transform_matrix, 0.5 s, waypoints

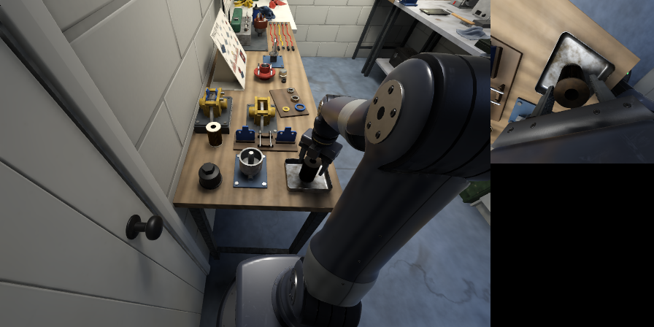R 427 -72 71, 0 0 -100, -69 -73 0, 68. Base. Camera 16 153 597, 62 0 -78, 0 -100 0
matrix: 0.726 -0.688 0.000 0.427 -0.688 -0.726 0.002 -0.072 -0.002 -0.001 -1.000 0.071; gripper: 0.068
base: 0.000 0.000 0.000

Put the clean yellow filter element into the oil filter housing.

matrix: 0.726 -0.688 0.000 0.428 -0.688 -0.726 0.003 -0.071 -0.002 -0.003 -1.000 0.097; gripper: 0.088
